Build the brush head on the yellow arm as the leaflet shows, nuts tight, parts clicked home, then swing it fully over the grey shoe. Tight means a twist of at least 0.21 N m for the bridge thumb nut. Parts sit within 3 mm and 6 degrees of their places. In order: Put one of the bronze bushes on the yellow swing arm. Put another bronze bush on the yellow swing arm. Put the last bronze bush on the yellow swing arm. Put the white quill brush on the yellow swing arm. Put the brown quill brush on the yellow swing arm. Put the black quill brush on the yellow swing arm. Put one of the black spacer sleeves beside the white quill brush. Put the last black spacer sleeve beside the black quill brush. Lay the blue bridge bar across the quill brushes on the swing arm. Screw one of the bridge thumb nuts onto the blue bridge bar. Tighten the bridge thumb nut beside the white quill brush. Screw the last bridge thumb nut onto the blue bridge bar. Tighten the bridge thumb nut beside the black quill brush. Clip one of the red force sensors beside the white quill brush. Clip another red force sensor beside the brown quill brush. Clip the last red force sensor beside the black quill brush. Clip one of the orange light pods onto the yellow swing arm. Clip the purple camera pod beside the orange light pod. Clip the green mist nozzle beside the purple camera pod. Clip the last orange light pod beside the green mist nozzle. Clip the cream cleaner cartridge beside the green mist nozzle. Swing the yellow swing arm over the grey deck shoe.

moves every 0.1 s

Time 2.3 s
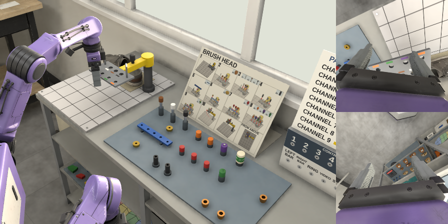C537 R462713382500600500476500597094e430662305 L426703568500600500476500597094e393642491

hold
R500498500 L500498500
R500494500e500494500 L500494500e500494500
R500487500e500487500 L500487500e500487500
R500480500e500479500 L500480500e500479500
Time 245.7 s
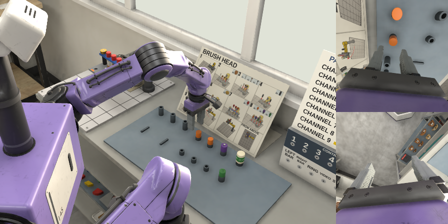C537 R496672353500600500503500600094e444620287 L526737532500600500426500432042e488631477

L513528487500499500500
L507523493
L502514498
hold
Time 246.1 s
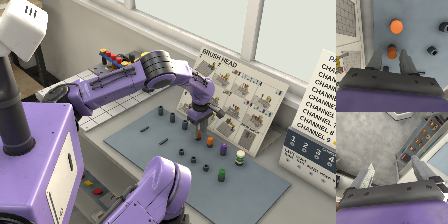C537 R496672353500600500503500600094e444620287 L529744530500600500427499432042e490637476

hold
hold
L500500500500500500460
L500500501500500500460
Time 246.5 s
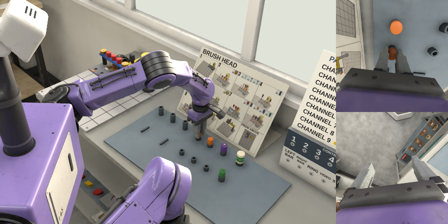C537 R496672353500600500503500600094e444620287 L529745530500600500427500432021e490637476

L499500501500500500479
hold
hold
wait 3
L500490500
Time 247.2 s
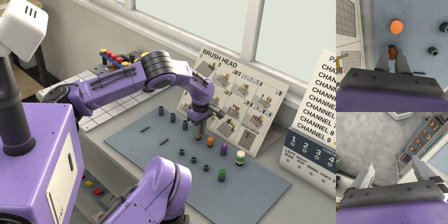C537 R496672353500600500503500600094e444620287 L529745530500600500427500432021e490637477

L499479501
L494465504
L486457508
L475453513e484467495
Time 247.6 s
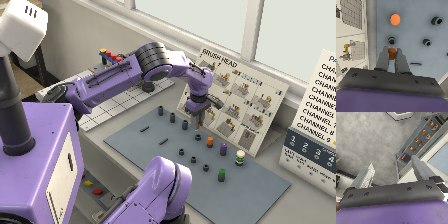C537 R496672353500600500503500600094e444620287 L526733532500600500427500432021e488630475

L466454518500500500500
L459456523
L456459525
L453461526
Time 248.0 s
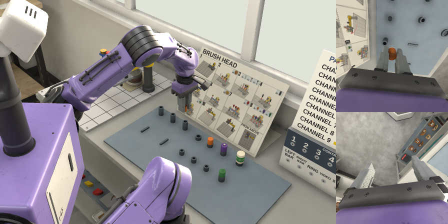C537 R496672353500600500503500600094e444620287 L512717539501600500427501432021e480618476

L453462526
L452462526e479478506
L453462526500501501500
L453462526
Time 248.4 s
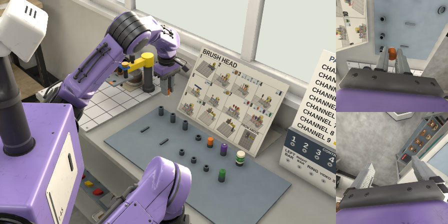C537 R496672353500600500503500600094e444620287 L497705547501600500427501432021e472610478

L453463526
L452463527
L452463527
L452464527
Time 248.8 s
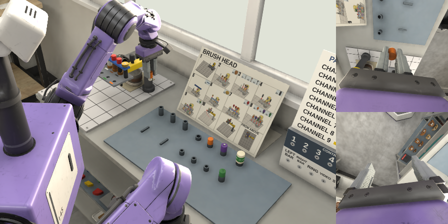C537 R496672353500600500503500600094e444620287 L479690558501600500426501432021e464603481

L452465527e479490513
L450468528e480493515
L448472529
L446478530e484499521
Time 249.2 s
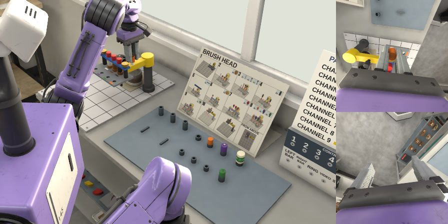C537 R496672353500600500503500600094e444620287 L463680566501600500426500432021e456600487

L445484530e488503523
L444492531e493509527
L444499531e492512531
L445508531e489515534
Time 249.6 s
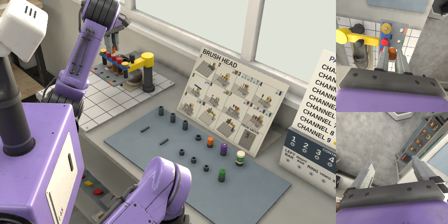C537 R496672353500600500503500600094e444620287 L443676577500600500426500432021e451602496

L447517530e491519536
L452529528e491521536
L459537524e490522534
L471540517e491519527
